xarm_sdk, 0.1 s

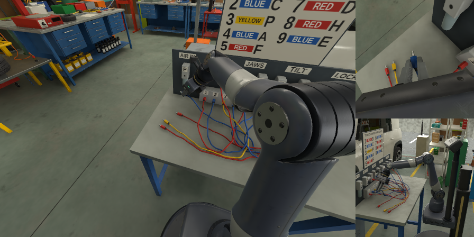R 540 300 148, 25 52 -82, 90 -43 1, 14. Base. Camera 17 178 531, 66 20 -73, 29 -96 0
arm.set_servo_cartesian([539.8, 299.6, 147.8, 179.6, -34.9, 64.9])
arm.set_gripper_position(106)
base.move(0.0, 0.0, 0.0)

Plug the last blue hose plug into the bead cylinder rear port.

arm.set_servo_cartesian([533.7, 296.1, 170.1, 179.6, -34.8, 55.9])
arm.set_gripper_position(0)
